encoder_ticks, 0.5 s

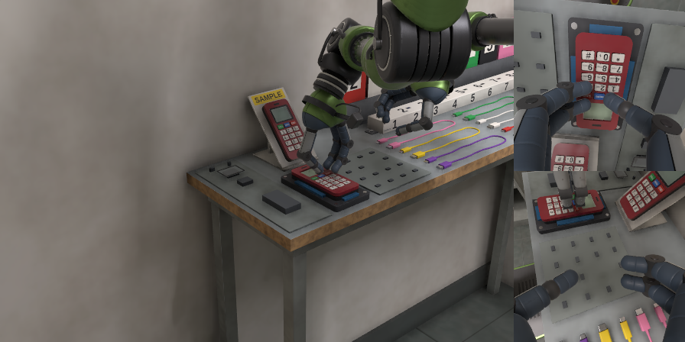R joints 6 -6 87 41 -109 -7, 411 -94 85, 31 65 -70, 95 -27 17, 44, tips 0 -31 129, 12 30 131, -12 30 131. L joints -32 3 79 -33 -103 -61, 415 78 44, -1 -2 -100, 3 100 -2, 13, tips 0 13 140, 12 -17 143, -12 -17 143. Torso joints 805. Base. Camera -349 811 534, 72 -54 -42, -61 -79 -3
2119,1977,3035,2519,807,1969,44,0,-31,129,12,30,131,-12,30,131,1683,2084,2951,1667,880,1350,13,0,13,140,12,-17,143,-12,-17,143,805,0,0,2048

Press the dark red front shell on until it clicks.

2119,1977,3035,2519,807,1969,44,0,-31,130,12,30,131,-12,31,131,1678,2093,2919,1663,893,1374,41,0,30,146,12,-29,147,-12,-28,147,805,0,0,2048
